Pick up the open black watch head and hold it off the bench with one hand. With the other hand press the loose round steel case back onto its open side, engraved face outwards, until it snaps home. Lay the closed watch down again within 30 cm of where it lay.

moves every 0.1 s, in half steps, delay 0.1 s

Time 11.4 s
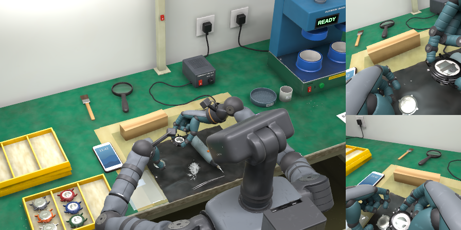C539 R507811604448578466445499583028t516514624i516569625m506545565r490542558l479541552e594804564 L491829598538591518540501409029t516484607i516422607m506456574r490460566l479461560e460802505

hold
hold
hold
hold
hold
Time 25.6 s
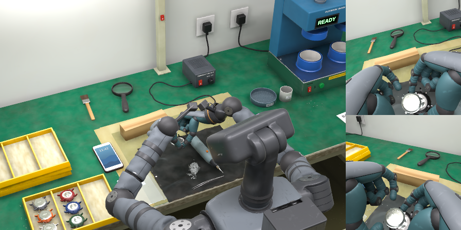C539 R507811604451582470444497583028t518513624i515568625m507545565r490542558l478541553e594804565 L502809599533592523557500418029t516484607i517424608m506456569r490459561l478460555e466793516

L464488475m500500503r500500502
L476492482t500499500l500500502
L489496491i499501499r500500502
L498498496
Lr500501501l501501501
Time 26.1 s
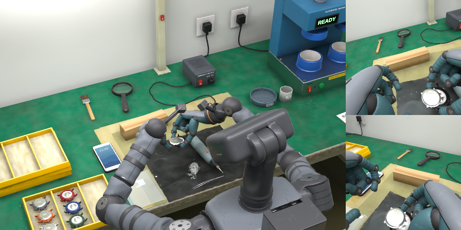C539 R507811604451582470444497583028t517514624i514569625m507545565r490542558l478541553e594804565 L494806594533592523557500418026t517482607i517424608m506456574r490459564l478460558e460793511

Lr500501501
Li500500501
Lt500502504i500496506m500500505
Lt502509513i501487515m499496523l500500501
Lt501520516i503477515m498473543
Lt498526511i504478509m500448543
Lt498521504i506485502m501445526
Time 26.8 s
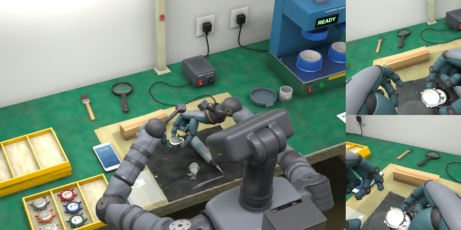C539 R507811604451582470445497583028t517514624i514569625m507545565r490542558l478541553e594804565 L494806594533592523557500418057t518496622i518405624m504443610r490460566l479461560e460793511

Lt499510500i505494500m502466507
Lt499504499i503497500m501484500
Rt499506500i502493499
hold
hold
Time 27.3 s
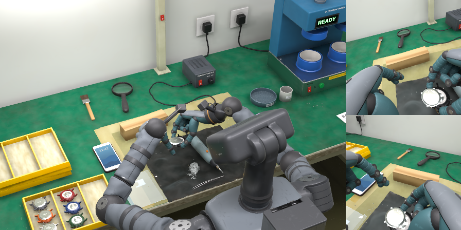C539 R507811604451582470445497583028t516514624i515568625m507545565r490542558l478541553e594804565 L494806594533592523557500418096t515512623i523395625m506394625r490460566l479461560e460793511

L499500497496496495500t500492502i500503501m500502500
L498502499493492488500t500487502i500508501m500508500
L497504498491488480500t500484501i501511500m500512500
L495506497490486475500t500488500m500512500e502500501
L495506497489484472500t500490500i500504498m500512500
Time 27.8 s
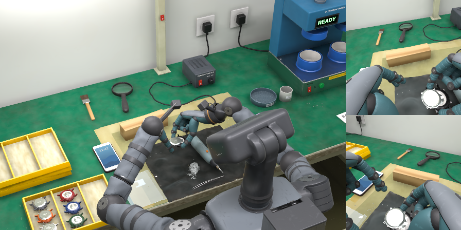C539 R507811604451582470445497583028t516513625i516568625m507545565r490542558l478541553e594804565 L494807594542589520562489422076t515497625i524407627m506404625r490460566l479461560e461793512

L495506497488482471500t500488500i500506499m500512500
L497508498486482470500t500486500i500512500m500512500
L496506500486482470500t500488500i500512500m500512500
L497506498488482471500t500491500i500512500m500512500
L498508496488482471500t500492500i500512500m500512500
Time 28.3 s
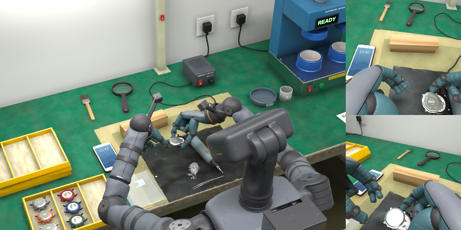C539 R507811604451582470445497583028t516513625i516568625m507545565r490542558l478541553e594804565 L493808594562576519566461436043t515480625i524420625m506423625r490460566l479461560e462795512

Rt501507499 L496508495487482473500t500498500i500511500m500505500
L495508497487484473500t500497500i500505500m500505500
L498508496488484471500i500501500m500501500
L498508496486482470500t500497499m500502499r500500499l500500498
L498506496486482470500i500501500r500500501l501500500
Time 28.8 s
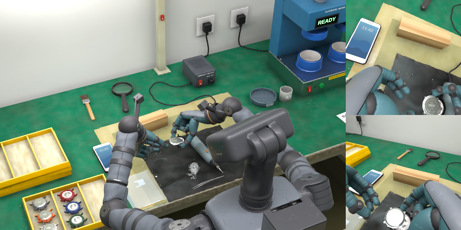C539 R507811604451582470445497583028t516514624i516568626m507545565r490542558l478541553e594804565 L493810594578558523561436453027t515474625i524431625m506432625r490460566l478461560e463797511

L498508496488482471500t500499500i500502500m500501500r500500501
L498508496488482471500t500501501i500502500l500500501
L498508496488482471500
L499508494488484471500
L500506496488484471500
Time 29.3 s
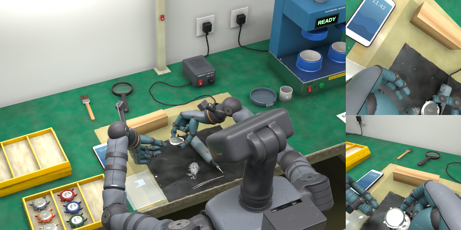C539 R507811604451582470445497583028t516514624i516568626m507545565r490542558l478541553e594804565 L492812594587537531546416472025t515473625i524433625m506433625r490460566l479461560e464801510

L506504499488482471500
L511504502485482471500
L512504503485482471500t500500499
L512504503488482471500
Rt502507500i500494499 L513504501488482471500
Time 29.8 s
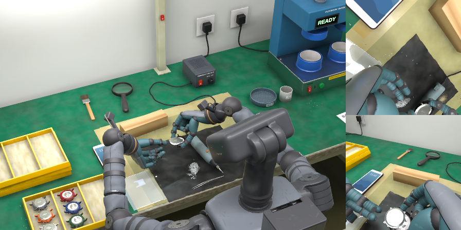C539 R507811604451582470445497583028t516514624i516568626m507545565r490542558l478541553e594804565 L494812595589517543523403490025t515473624i524433625m506433625r490460566l478461560e466805509

L513502501488484471500
L511502502490486475500
L512500503493488481500
L521500508495494490500
L531500515
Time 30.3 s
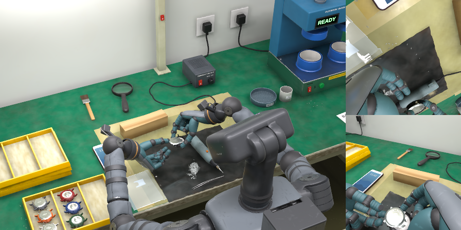C539 R507811604451582470445497583028t517514625i515569626m507545565r490542558l478541553e594804565 L497813597584501554500400501025t515473624i524433625m506433625r490460566l478461560e469810508

L531500518
Rt499506499i501493498 L526498514
L516498505
hold
hold
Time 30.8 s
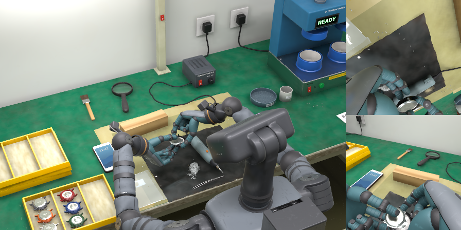C539 R507811604451582470445497583028t517513624i515568625m507545565r490542558l478541553e594804565 L504813601584501554500400501025t515473624i524433625m506433625r490460566l478461560e473809512

Lt500498500i500503500m500503500
Lt500496500i500505500m500505500
Li500505500m500505500
Lt500497500i500505500m500505500
Lt500497500i500505500m500505500
Lt500497500i500505500m500505500
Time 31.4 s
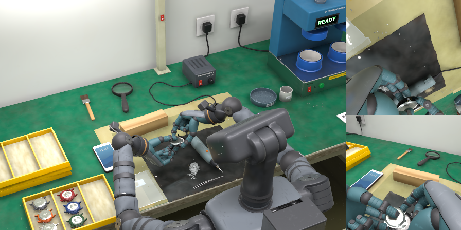C539 R507811604451582470445497583028t516513624i515568625m507545565r490542558l478541553e594804565 L504813601584501554500400502016t515470624i524438626m506439625r490460566l478461560e473809512

L501498498t500501500i500501499m500501499
Lt500498499i499501499m500501499r500500499l500500499
Lr500500498l501500498
Li500501500r500500497l501500498
Ll500500498
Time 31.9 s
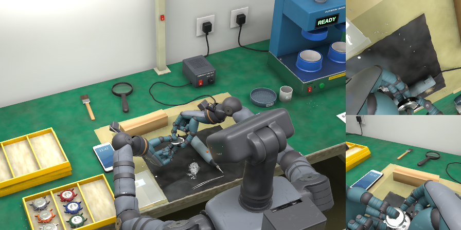C539 R507811604451582470445497583028t516513624i515568625m507545565r490542558l478541553e594804565 L504813601584501554500400502013t515469624i523440625m506440625r490460565l479461559e473809512

Lt500499500
Ll500500499
hold
hold
hold
hold
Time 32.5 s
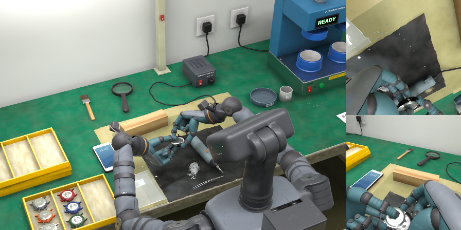C539 R507811604451582470445497583028t516513624i515568625m507545565r490542558l478541553e594804565 L504813601584501554500400502014t515469624i524440626m506440625r490460563l479461557e473809512

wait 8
Lt501498500
hold
hold
hold
hold
hold
hold
hold
Lt500499499
hold
hold
hold
hold
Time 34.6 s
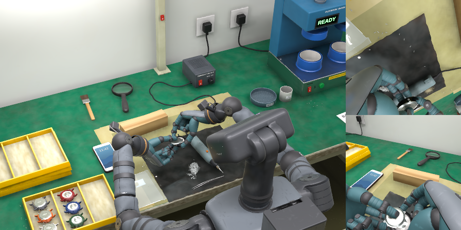C539 R507811604451582470445497583028t516513624i515568625m507545565r490542558l478541553e594804565 L504813601584501554500400502014t515469624i524440626m506440625r490460563l479461557e473809512

hold
hold
hold
hold
hold
hold
hold
hold
Lt500499500
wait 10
Rt499507500
hold
hold
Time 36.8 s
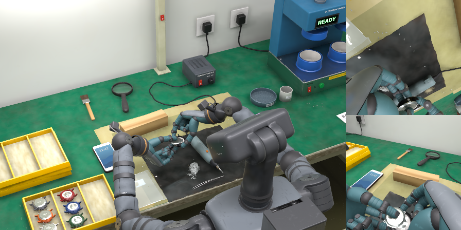C539 R507811604451582470445497583028t516513624i515568625m507545565r490542558l478541553e594804565 L504813601584501554500400502014t515469624i524440626m506440625r490460563l479461557e473809512

hold
L506498499
L507498500
L509498501
Rt501509499i501493499 L512498500
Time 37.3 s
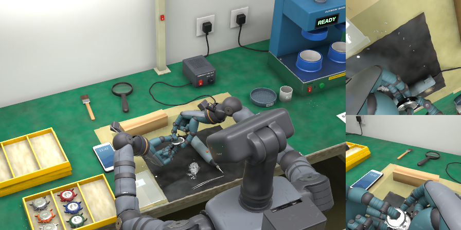C539 R507811604451582470445498583028t515513625i515568625m507545565r490542558l478541553e594804565 L504813601584501554500400502014t515469624i524440626m506440626r490460563l479461557e473809512

Rt501507499i501494499 L512498500
L512498500
L512498500
L510498499
L506498499
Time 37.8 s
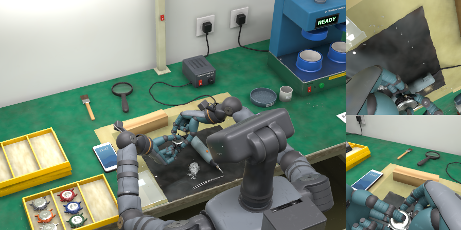C539 R507811604451582470445498583028t516514624i515568625m507545565r490542558l478541553e594804565 L507813602584501554500400501014t515469624i524440626m506440626r490460563l479461557e474810513

hold
hold
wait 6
L506500499
L508500498
L507498497
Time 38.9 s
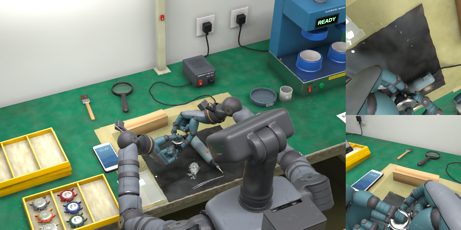C539 R507811604451582470444498583028t516514624i515568625m507545565r490542558l478541553e594804565 L508813602584501554500400501014t515469624i524440626m506440625r490460563l479461557e474810513

hold
hold
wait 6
Rt502507500i500494499
hold
hold
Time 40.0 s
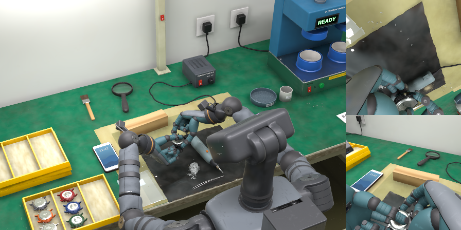C539 R507811604451582470445498583028t516513624i515568625m507545565r490542558l478541553e594804565 L508813602584501554500400502014t515469624i524440626m506440625r490460563l479461557e475810513

hold
hold
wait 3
Rt499507500
hold
hold
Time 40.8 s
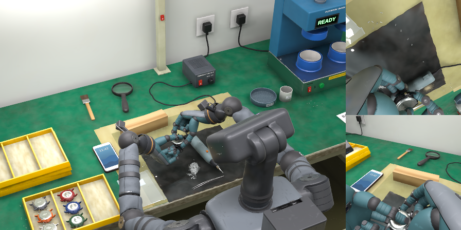C539 R507811604451582470445497583028t517514625i515568625m507545565r490542558l478541553e594804565 L508813602584501554500400502014t515469624i524440626m506440625r490460563l479461557e475810513

hold
hold
hold
hold
hold
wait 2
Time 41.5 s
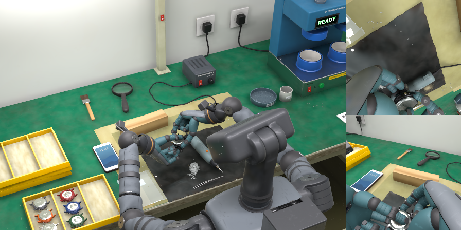C539 R507811604451582470445498583028t516514625i515568625m507545565r490542558l478541553e594804565 L508813602584501554500400502014t515469624i524440626m506440625r490460563l479461557e475810513

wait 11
Li500501500m500501500
Lt500501500i500499500m500499500
hold
Lt500502500i500498500m500498500
Lt500502500i500498500m500498500
Lt500501500i500498500
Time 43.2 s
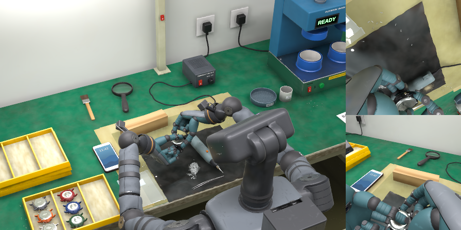C539 R507811604451582470445498583028t516514625i515569625m507545565r490542558l478541553e594804565 L508813602584501554500400501016t515470624i524439626m506438626r490460563l479461557e475810513

Lt500499500
hold
L493500496
L483500494502498501500
L475498491
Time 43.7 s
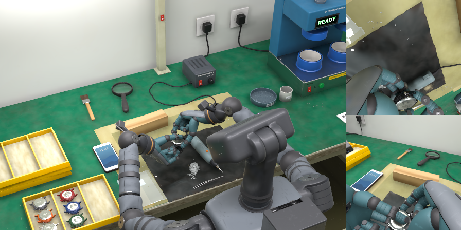C539 R507811604451582470445498583028t516514625i515569625m507545565r490542558l478541553e594804565 L508813602584501554500400501018t515470624i524437626m506437626r490460563l479461557e474810513

L478498491t500501501i500498500m500498500r500500501l500500501
L485498493r500500502l500500502
Lt500501500
hold
Lt500497500i499503500m500503500r500500501l500500501
